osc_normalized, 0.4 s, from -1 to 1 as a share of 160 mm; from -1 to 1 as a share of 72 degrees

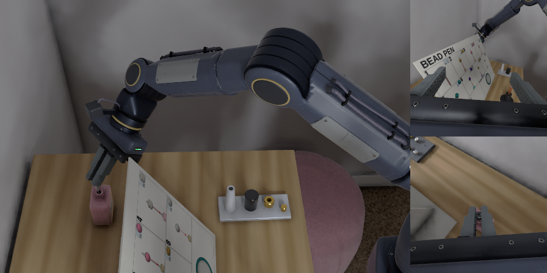R 611 -426 131, 54 37 -76, 57 -82 0, 8. L 408 92 292, 26 -96 -13, -97 -26 0, 110. Camera 485 271 1046, -8 -64 -76, -99 12 0

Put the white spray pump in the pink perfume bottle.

[-0.003, 0.002, -0.052, 0.000, 0.000, 0.000, 0.89, 0.000, 0.000, 0.000, 0.000, 0.000, 0.000, -1.00]
